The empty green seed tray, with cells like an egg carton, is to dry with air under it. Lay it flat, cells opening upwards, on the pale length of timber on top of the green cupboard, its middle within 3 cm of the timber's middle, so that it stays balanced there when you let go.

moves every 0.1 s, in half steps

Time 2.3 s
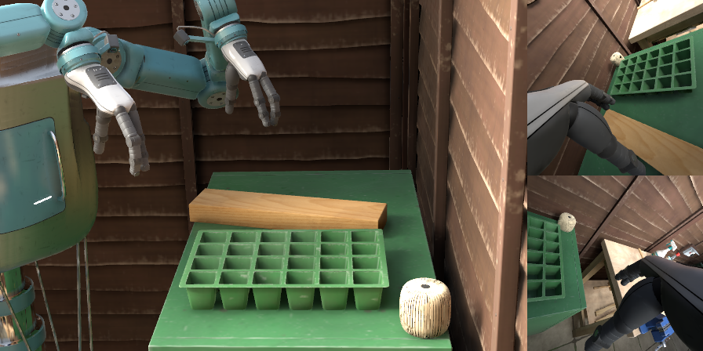C521 R440612565500600500565500424096t515488623i521606624m504606625e361569547 L487624655500600500435500576096t515512623i521394624m504394625e468626726

Lm500501500
L505504487500504500500t500494501i500506501m500506500
L510512466500512500500t500489501i500511501m500512500
L516520441500520500500t500489501i500512501m500512500
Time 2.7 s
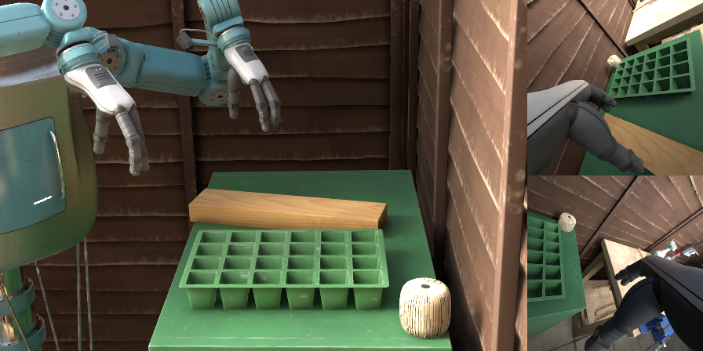C521 R440611566500600500565500424096t515488623i521606624m504606625e361569547 L488625652500600500438500579091t515507624i521400625m504399625e469624726

L523524418500526500500t500487500i500512500m500512500
L524526415500528500500t500488500i500511500m500512500
L520524426497524499500t500488500i500511500m500512500
L516520437497522499500t500487500i500511500m500512500
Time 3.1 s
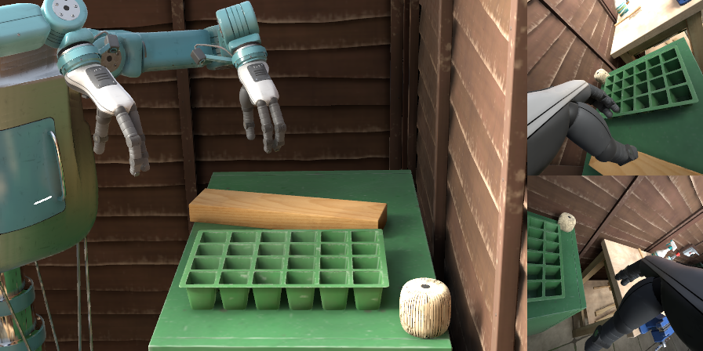C521 R440612565500600500565500424096t515488623i521606624m504606625e361569547 L493630636500600501454499589062t515492624i521415626m504415625e474606725

L518520440497520499500t500488500i500512500m500512500e504322480
L523520432498522501500t500490500i500512500m500512500e507340441
L523526418498526501500t500491500i500507500m500507500
L525528408497530499500t500496500i500506500m500505500
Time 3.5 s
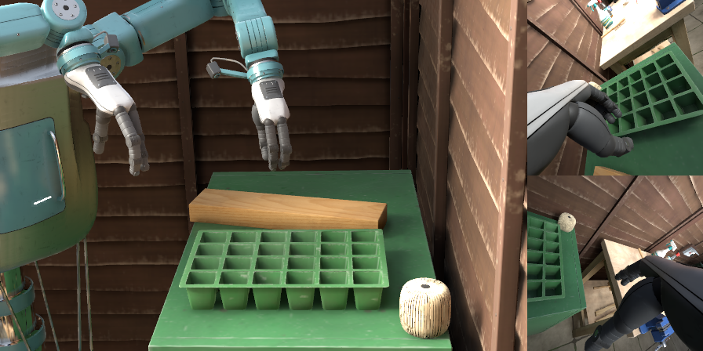C521 R440612565500600500565500424096t515488623i521606624m504606625e361569547 L498636620500600502472499596034t515478624i521429626m504429625e477573714

L526532406497532499500t500497500m500503500
L525536404498532501500t500501500i500501500m500501500
L526542406498532501500t500494499i500505499m500503499
L525548408497532499500t500498500i500501500m500501500
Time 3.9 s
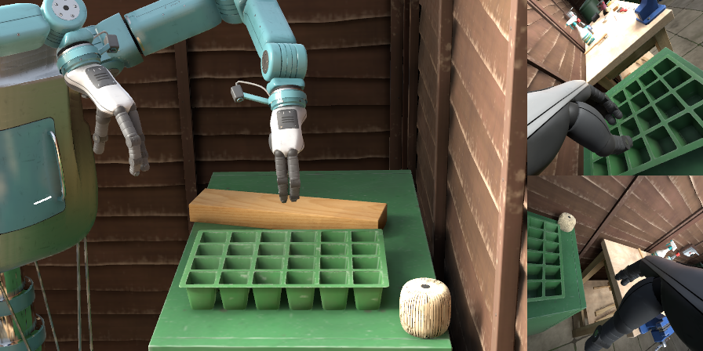C521 R440612565500600500565500424096t515488623i521606624m504606625e361569547 L503642602500600502492498600031t515477624i521431625m504431625e483572691

L522554416496530500500t500496499i500503499
L515556433496522502500t500492498i500505498m500503499
L511554453498512501500t499500500i500499500m499500500
L505546473t500502501m500499500
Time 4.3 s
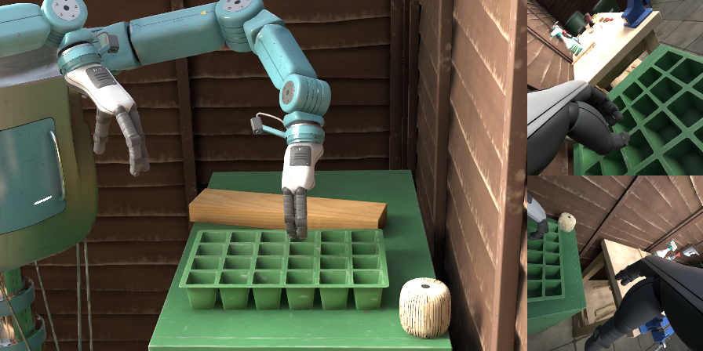C521 R440612565500600500565500424096t515488623i521606624m504606625e361569547 L507655587500600501508499600022t515471623i521435624m504433625e487583675

L503534488
L500518496
hold
hold
Lm500501500
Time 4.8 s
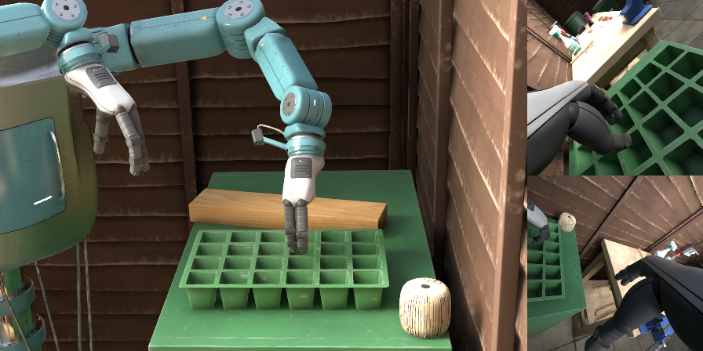C521 R440611565500600500565500424096t515488623i521606624m504606625e361569547 L507658586500600500508500600027t515475625i521432625m504431625e487586672

L503502501
L504514500e499502494
L504528500t500496500i500502500m500502500e498502487
L504534500t500494500i500504500m500504500e498500481
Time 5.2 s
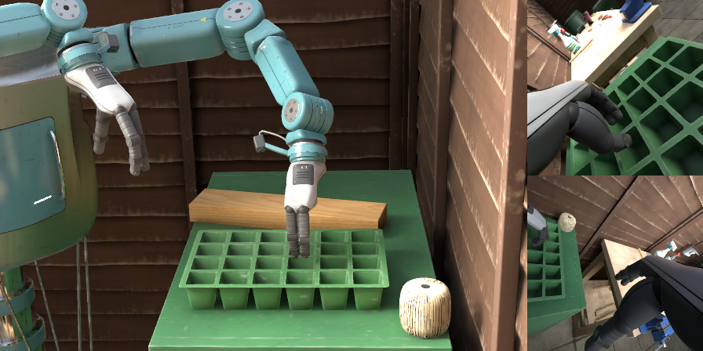C521 R440611566500600500565500424096t515488623i521606624m504606625e361569547 L507661586500600500508500600026t515474625i521432625m504432625e487586671

L502536499i500504500m500504500e496498482
L502530499t500495500i500504500m500505500e497500484
L500524500t500495500i500504500m500505500e496498487
Lt500495500i500504500m500505500e498500492
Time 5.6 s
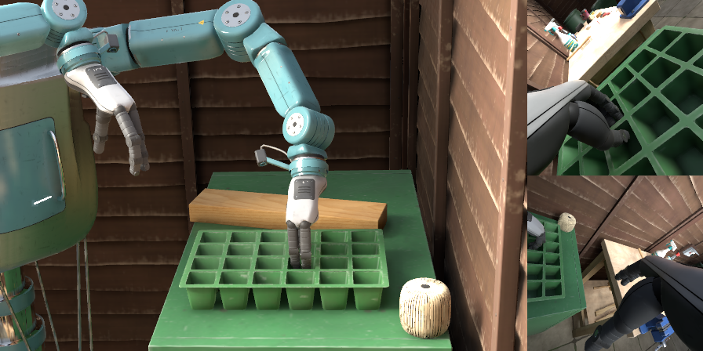C521 R440611566500600500565500424096t515488623i521606624m504606625e361569547 L508668586500600500508500600013t515467625i521438625m504439625e486586667

L500504500t500495500i500505500m500505500
Lt500495500i500505500m500505500
Lt500495500i500505500m500505500
Lt500499500i500505500m499500500
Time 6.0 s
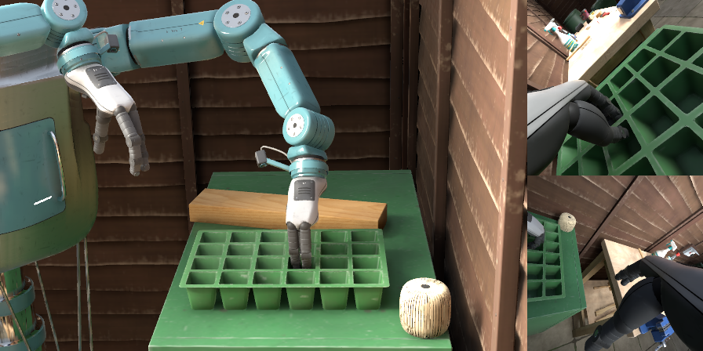C521 R440611566500600500565500424096t515488623i521606624m504606625e361569547 L508668586500600500508500600005t515463625i521443626m504443626e486586667

Lt500497499i500501500m500501500
Lt500493498i500503499m500502499
Lt501488496i500505497m501504498
hold
Li499506497m500504498
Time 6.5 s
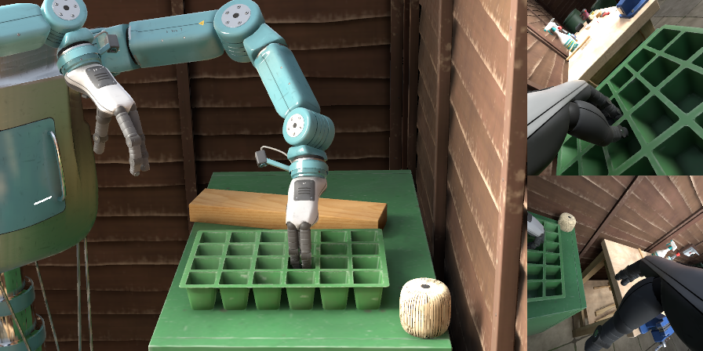C521 R440612565500600500565500424096t515488623i521606624m504606625e361569547 L508668586500600500508500600003t516462625i522443625m504443625e486586667

L500496500i499507498
L499480503
L500460509500502500500
L499444527500504500500
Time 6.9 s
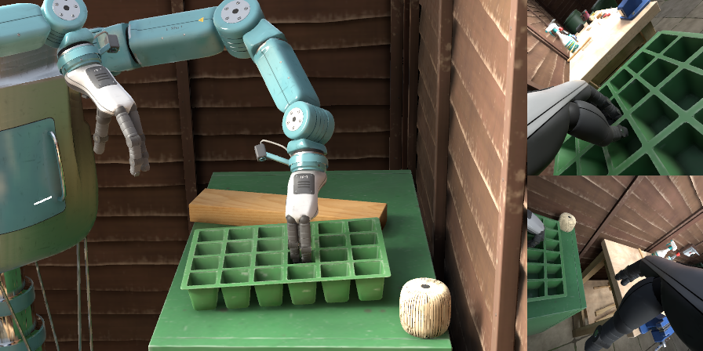C521 R440612565500600500565500424096t515488623i521606624m504606625e361569547 L508664587500600500508500600003t516462624i521443626m504443625e486584669

L501438548500506500500
L502446574500508500500
L503460594500510500500
L501474604500512500500
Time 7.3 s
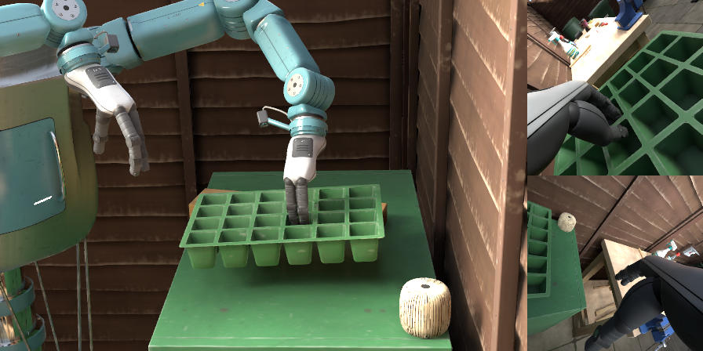C521 R440612565500600500565500424096t515488623i521606624m504606625e361569547 L508653601501600500514500599003t516462624i521443626m504443625e486578685

L501486608501512502500
L501496610501512502500
L504500611501512502500
L504504611503512501500
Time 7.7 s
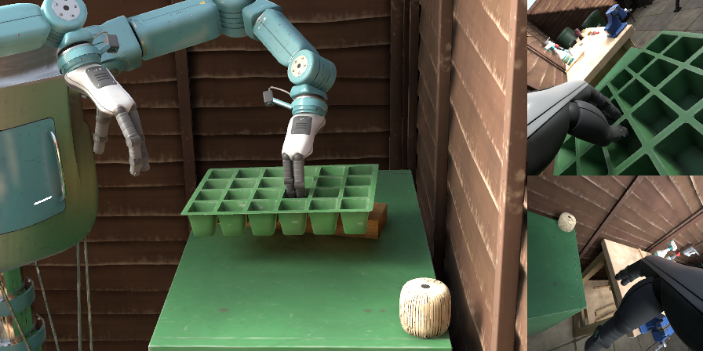C521 R440612565500600500565500424096t515488623i521606624m504606625e361569547 L508651621500600499521501598003t516462624i521443626m504443625e483583707

L503506609502512499500
L502510597502512499500
L501516581503510501500
L502520556503506501500
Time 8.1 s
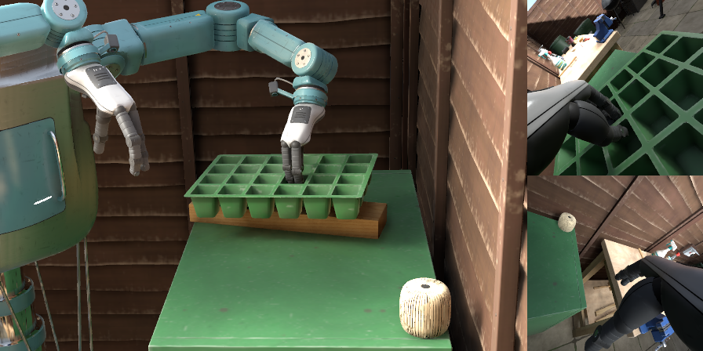C521 R440611566500600500565500424096t515488623i521606624m504606625e361569547 L509653645501600499530501595003t516462624i521443626m504443625e476595723

L502520537501504502500
L502514519
hold
L500500500502500499500
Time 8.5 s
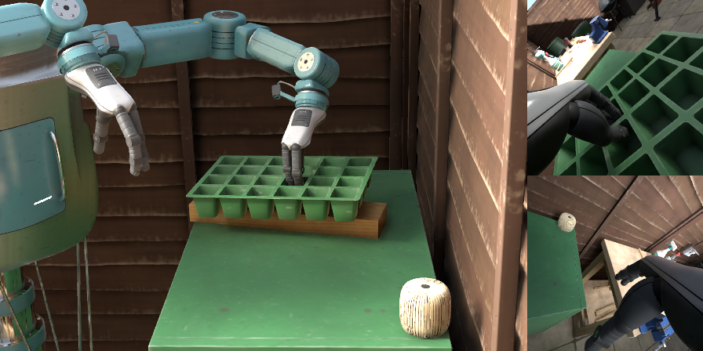C521 R440611566500600500565500424096t515488623i521606624m504606625e361569547 L509656650500600499532501595003t516462624i521443626m504443625e475599725

hold
hold
L500500500
L500504500
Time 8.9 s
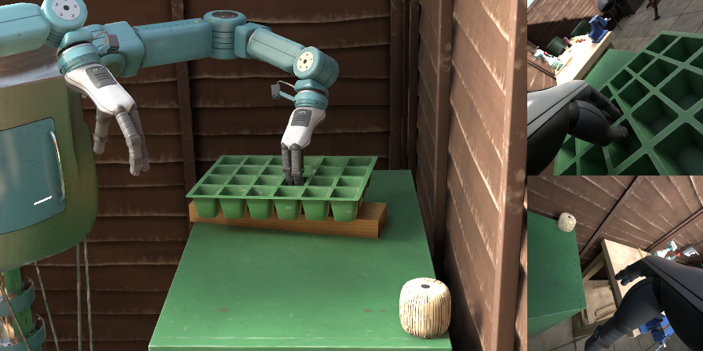C521 R440612566500600500565500424096t515488623i521606624m504606625e361569547 L509656649500600500532500595003t516462624i521443626m504443625e475599725

L500508500
L500510500
L500512500
L500512500
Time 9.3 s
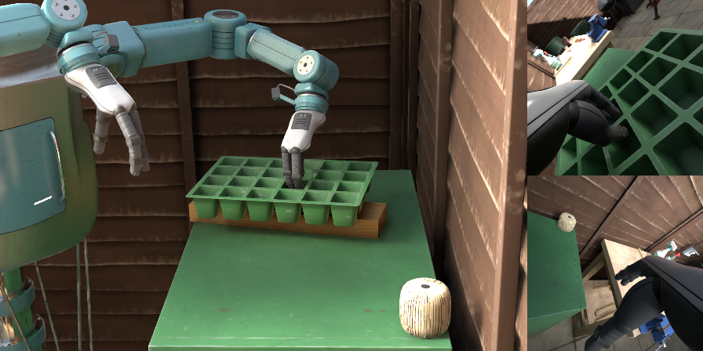C521 R440612565500600500565500424096t515488623i521606624m504606625e361569547 L509658649500600500532500595003t516462624i521443626m504443625e475599725

L500512500
L500512500
L500498500
hold
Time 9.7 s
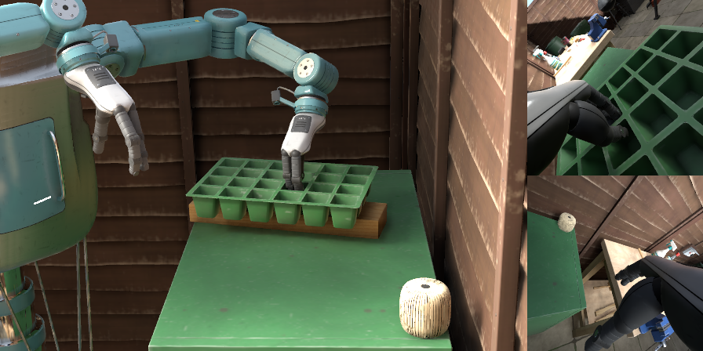C521 R440611566500600500565500424096t515488623i521606624m504606625e361569547 L509659649500600500532500595003t516462625i521444625m504444625e475599725

hold
hold
hold
hold
Lt500493498i500505498m500502499
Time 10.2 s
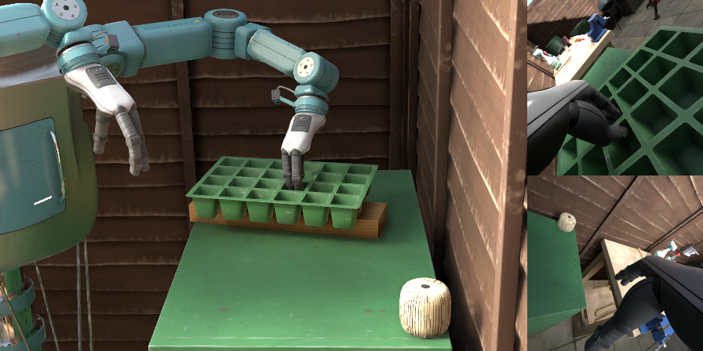C521 R440611565500600500565500424096t515488623i521606624m504606625e361569547 L509659649500600500532500595003t516462625i521444625m504444625e475599725

Lt500498500i500501500m500501500
L501498502t500501500i500499500m500499500
Lt500501500i500498500m500498500
Lt500502500i500498500m500498500
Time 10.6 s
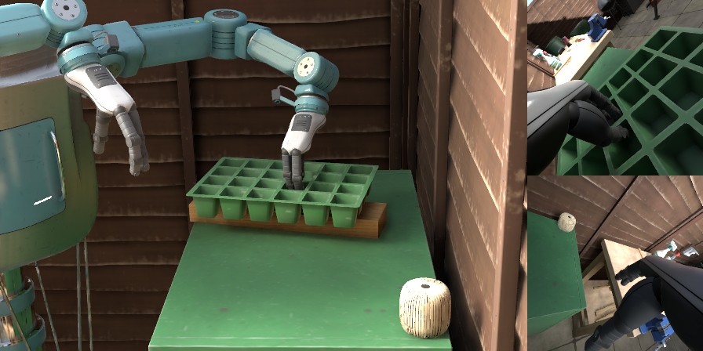C521 R440612565500600500565500424096t515488623i521606624m504606625e361569547 L509658650500600500532500595007t515464625i521442626m504442625e475599725

Lt500502500i500497500m500497500
L499494498t500507500i500494500m500493500
L500486500t500510500i500491500m500490500
L500466500m500492500
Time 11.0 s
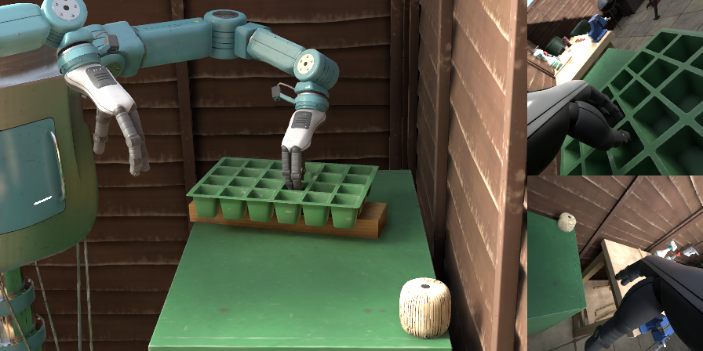C521 R440612565500600500565500424096t515488623i521606624m504606625e361569547 L509656650500600500532500595021t515471625i521435626m504434625e475599725

L496446502t500500499i500501500m500501500
L487424504t500503499i500498500m500498500
L473410508t500508500i500492500m500493500
L456410514t500515500i500485500m500486500
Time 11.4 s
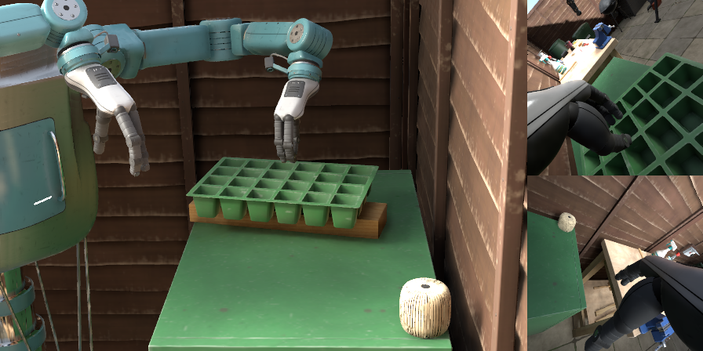C521 R440612565500600500565500424096t515488623i521606624m504606625e361569547 L505640651501600500532500595032t515477624i521429626m504429625e473602727

L444418518t500518500i500482500m500483500
L447434519t500518500i500482500m500482500
L459450515t500516500i500485500m500484500
L477472507
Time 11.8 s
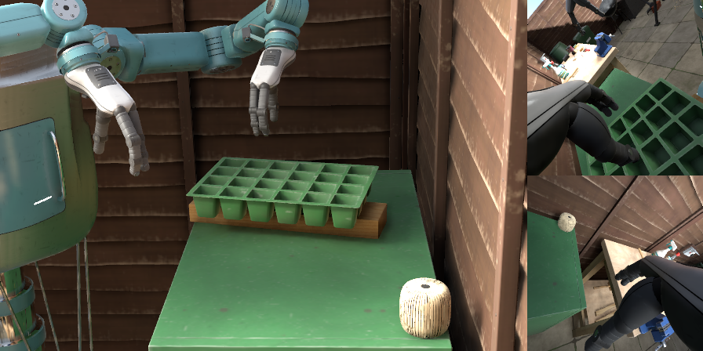C521 R440612565500600500565500424096t515488623i521606624m504606625e361569547 L495627654501600500532500595073t515497625i521409626m504409625e471609729

L492490502
hold
hold
hold
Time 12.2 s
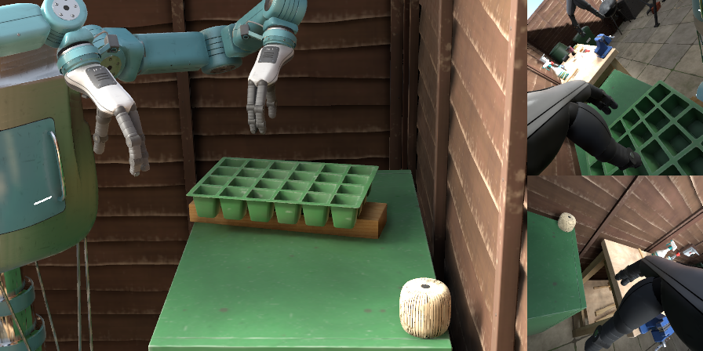C521 R440612565500600500565500424096t515488623i521606624m504606625e361569547 L495626654500600500532500595079t515501625i521406626m504406625e471609729

hold
hold
hold
hold
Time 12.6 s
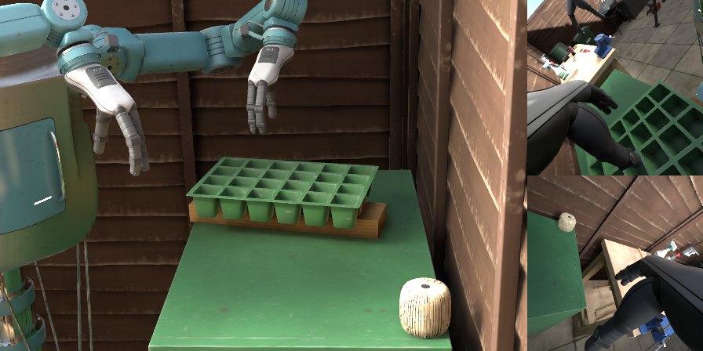C521 R440612565500600500565500424096t515488623i521606624m504606625e361569547 L495626654500600500532500595079t515501625i521406626m504406625e471609729

done
